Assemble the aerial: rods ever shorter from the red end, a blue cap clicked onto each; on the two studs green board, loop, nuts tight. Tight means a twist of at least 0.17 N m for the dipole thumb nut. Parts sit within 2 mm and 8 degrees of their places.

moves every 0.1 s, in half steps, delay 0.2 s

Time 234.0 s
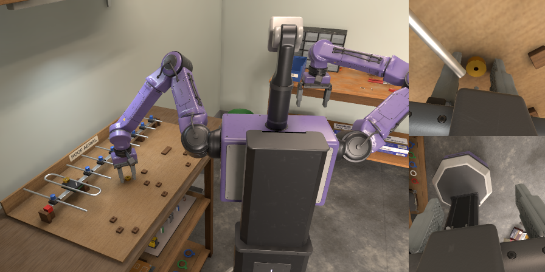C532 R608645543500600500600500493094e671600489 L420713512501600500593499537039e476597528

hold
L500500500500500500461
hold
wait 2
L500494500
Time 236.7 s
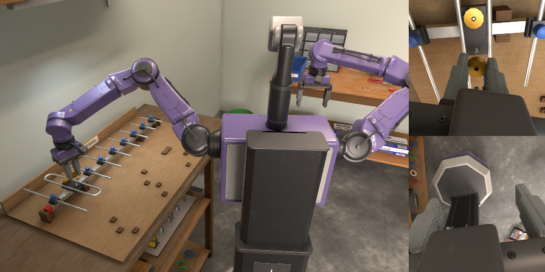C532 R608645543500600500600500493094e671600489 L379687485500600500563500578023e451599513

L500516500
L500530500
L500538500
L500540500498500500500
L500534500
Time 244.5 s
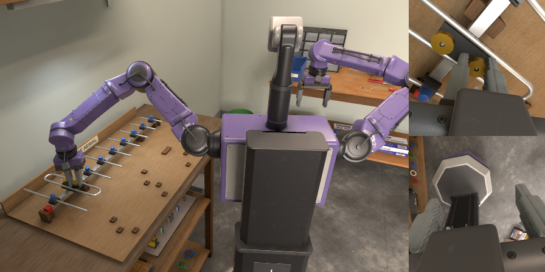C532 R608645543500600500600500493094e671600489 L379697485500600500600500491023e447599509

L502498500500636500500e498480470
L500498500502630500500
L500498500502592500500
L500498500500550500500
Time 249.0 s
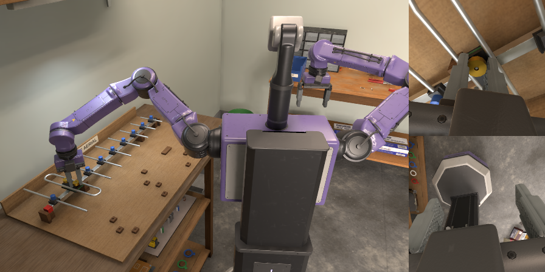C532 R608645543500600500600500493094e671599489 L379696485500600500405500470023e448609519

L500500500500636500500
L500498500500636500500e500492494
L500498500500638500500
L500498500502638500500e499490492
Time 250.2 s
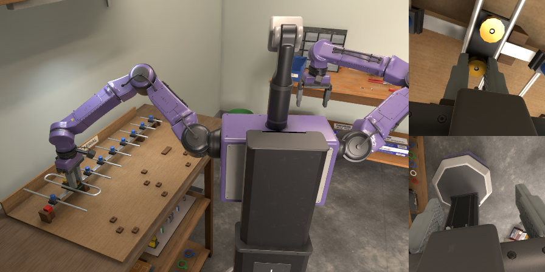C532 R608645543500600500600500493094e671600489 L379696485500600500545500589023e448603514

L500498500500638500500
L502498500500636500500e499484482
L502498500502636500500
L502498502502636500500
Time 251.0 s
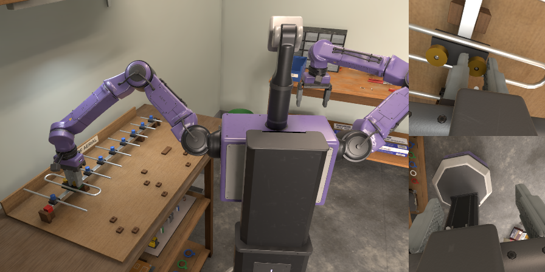C532 R608645543500600500600500493094e671600489 L379697485500600500588500453023e447598507

L502498500502592500500
hold
L502498500500516500500
hold
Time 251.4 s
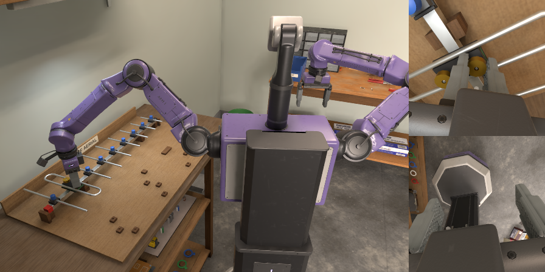C532 R608645543500600500600500493094e671599489 L379697485500600500539500408023e447595503

hold
hold
L500498500500494500511
L500498500500482500500
L500500500500446500500e501512518
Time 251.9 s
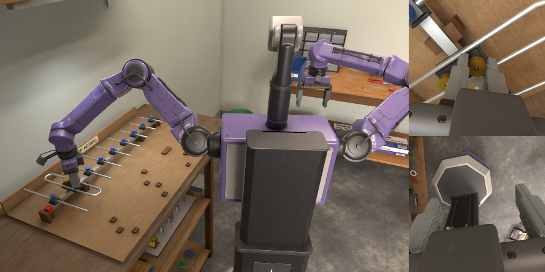C532 R608645543500600500600500493094e671599489 L379697485500600500536500407023e447595503

L500500500500408500500
L500500500500380500500
L500500500500370500500e503520532
L500500500500366500500
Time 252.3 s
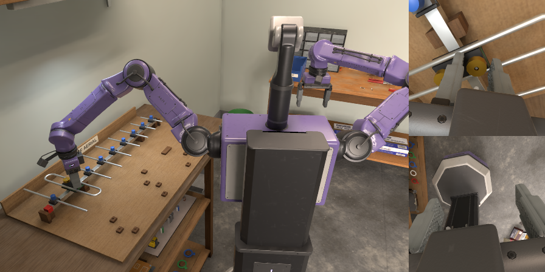C532 R608645543500600500600500493094e671600489 L379696485500600500565500424034e447597506

L502500500500366500500
L500500500500366500500e502520524
L500500500500366500500
L500500500500366500500
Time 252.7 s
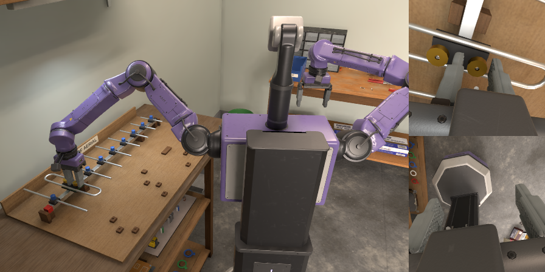C532 R608645543500600500600500493094e671600489 L379696485500600500600500491034e447600511

L500500500500366500500e502518520
L500500500500366500500
L500500500500366500500
L500500500502366500500e501516516
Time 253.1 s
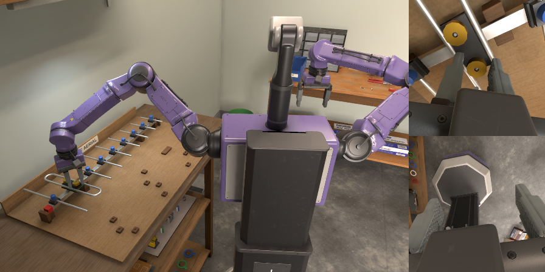C532 R608645543500600500600500493094e671600489 L379697485500600499577500564034e448603514

L500500500502366500500
L500500500500366500500
L500500500500366500500e501514512
L500500500500366500500
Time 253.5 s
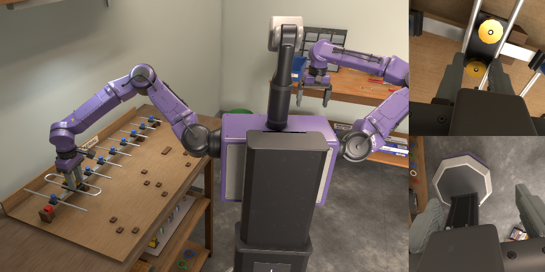C532 R608645543500600500600500493094e671600489 L379697485500600500509500600034e448606516

L500498500500366500500
L500498500500366500500e501510510
L500498500500366500500
L500500500500366500500
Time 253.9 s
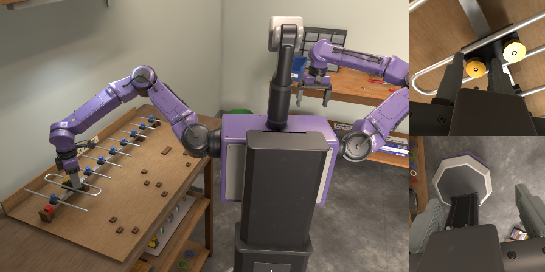C532 R608645543500600500600500493094e671600489 L379697485500600500437500577034e448607518

L500500500500366500500e501510508
L500500500500366500500
L500500498500372500500
L500500500500404500500
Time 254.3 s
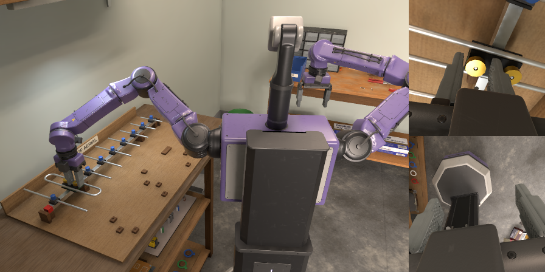C532 R608645543500600500600500493094e671600489 L379696485500600500401500510034e448609519

L502500500500450500485e502506506
L502500500500522500500
L500500500500580500500
L500500500500620500500e502494496
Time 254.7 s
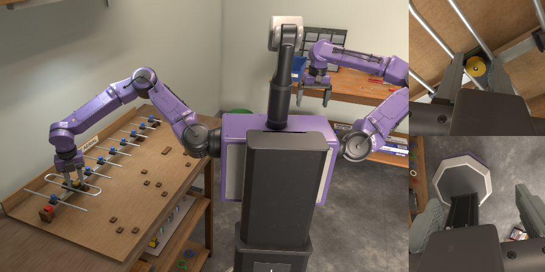C532 R608645543500600500600500493094e671600489 L379697485500600500408500461023e448610520

L500500500500632500500
L500500500500636500500e502494496
L500500500500636500500
L500500500500638500500e500490494
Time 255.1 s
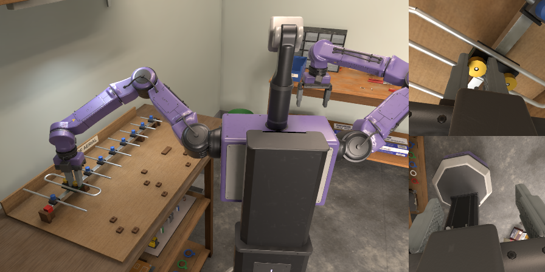C532 R608645543500600500600500493094e671600489 L379697485500600500403500525023e448608519

L500500500500638500500
L500500500500638500500e499490492
L500500500500636500500
L500500500500636500500e499490490
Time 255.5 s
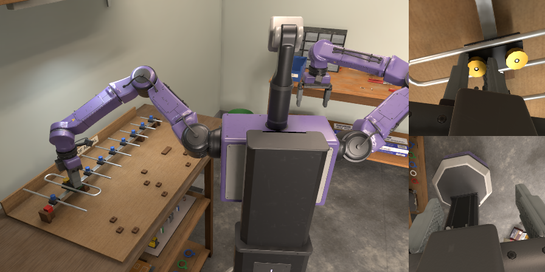C532 R608645543500600500600500493094e671599489 L379697485500600499450500587023e448607517

L500500500500636500500
L500500500500636500500e499488488
L500498500500638500500
L500498500500638498500e499488486
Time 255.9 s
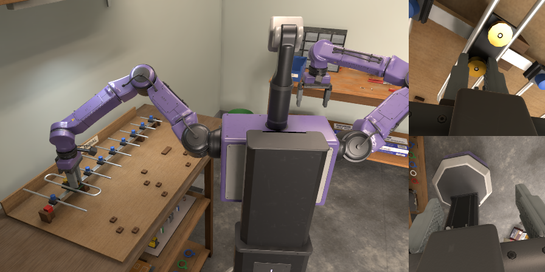C532 R608645543500600500600500493094e671600489 L379697485500600500527501596023e448604515

L500498502500638498500
L500498500500636500500
L500500500502636500500e499484482
L500500500500636500500
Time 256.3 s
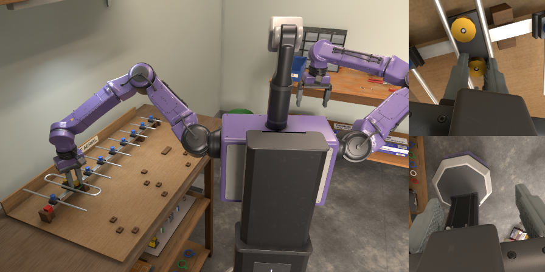C532 R608645543500600500600500493094e671600489 L379697485500600499588500548023e448602512

L500498500500636500500
L500498500500638500500
L500498500500638500500e498480474
L502498500500638500500
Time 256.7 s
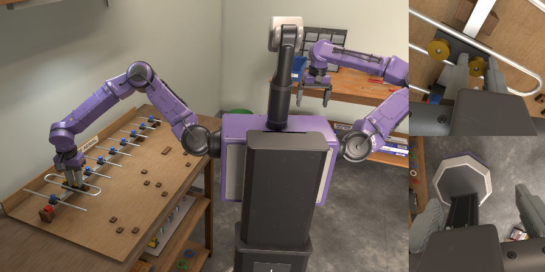C532 R608645543500600500600500493094e671600489 L379697485500600500596500471023e447599509

L502498500500628500500
L502498500500592500500
hold
hold
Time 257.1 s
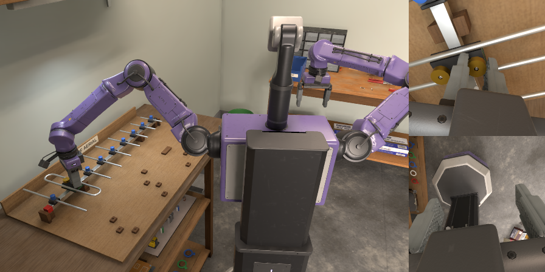C532 R608645543500600500600500493094e671600489 L379697485500600499548500412023e447596504

L500498500500504500500
hold
hold
hold
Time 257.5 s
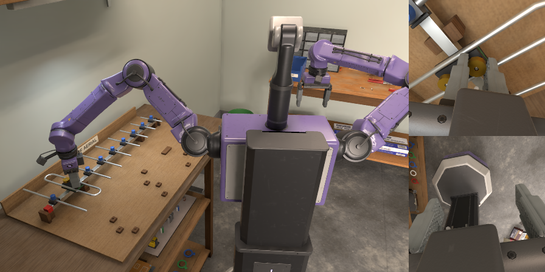C532 R608645543500600500600500493094e671600489 L379697485500600499536500407023e447595503

L500500500502494500511e500504506
L500500500502482500500
L500500500500446500500
L500500500500408500500
L500500500500380500500e504518530
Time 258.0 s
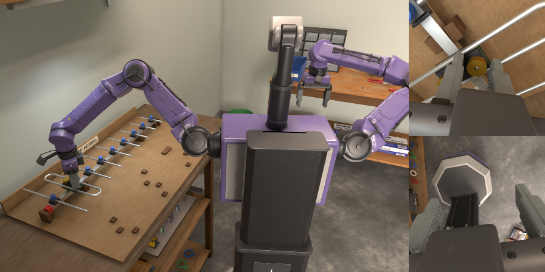C532 R608645543500600500600500493094e671600489 L379697485500600500541500409034e447596504

L500500500500370500500
L502500500500366500500
L502500500500366500500e502520526
L502500500500366500500
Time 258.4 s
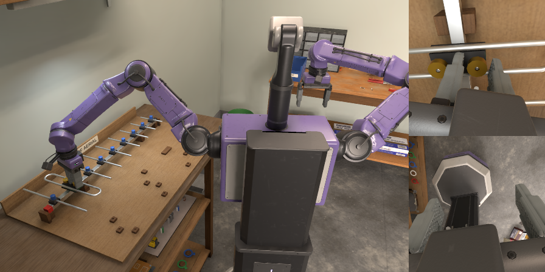C532 R608645543500600500600500493094e671600489 L379697485500600500589500454034e447599509

L500500500500366500500
L500500500500366500500e502518520
L500500500500366500500
L500500500500366500500
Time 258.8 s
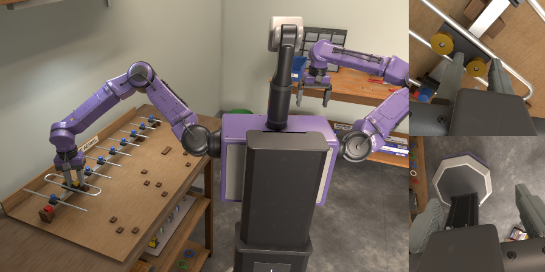C532 R608645543500600500600500493094e671600489 L379697485500600500595500530034e448602513

L500498500500366500500e499516516
L500498500500366500500
L500500500500366500500e499516514
L500500500502366500500
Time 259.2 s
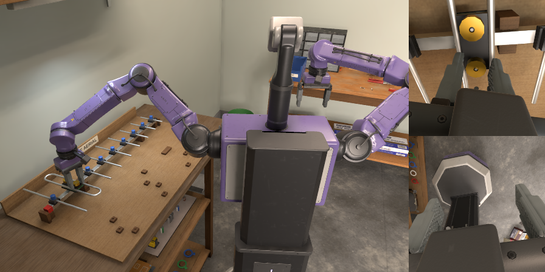C532 R608645543500600500600500493094e671600489 L379697485500600499547501589034e448605516

L500500500502366500500e501514512
L500500500500366500500
L500500498500366500500
L500500500500366500500e501512510
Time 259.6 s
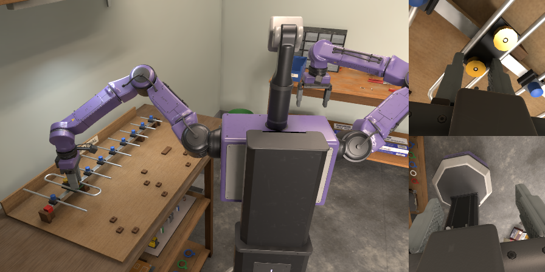C532 R608645543500600500600500493094e671600489 L379697485500600500471500596034e448607518

L500500500500366500500
L500500500500366500500
L500500500500366500500e500508506
L500500500500366500500
